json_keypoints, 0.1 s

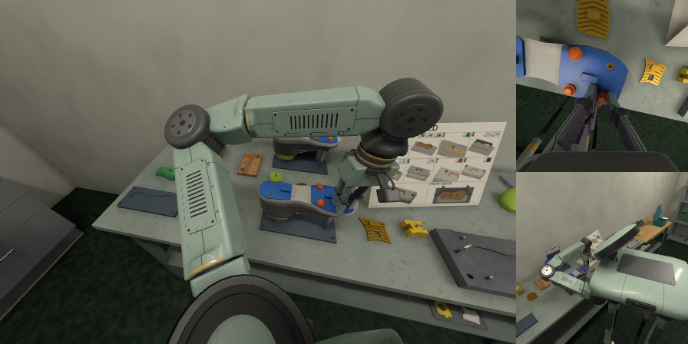R 436 -281 991, 0 0 -100, -15 -99 0, 17. Base. Head -12 45. Camera 236 -17 1350, 69 -15 -71, -21 -98 0
{"arm": {"points": [435.3, -280.7, 1110.5, 438.6, -262.6, 990.5, 433.1, -298.9, 990.5]}, "base": [0.0, 0.0, 0.000], "head": [-0.208, 0.785]}

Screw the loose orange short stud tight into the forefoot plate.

{"arm": {"points": [434.6, -280.3, 1110.7, 436.4, -254.5, 990.7, 433.7, -306.1, 990.7]}, "base": [0.0, 0.1, 0.000], "head": [-0.211, 0.784]}
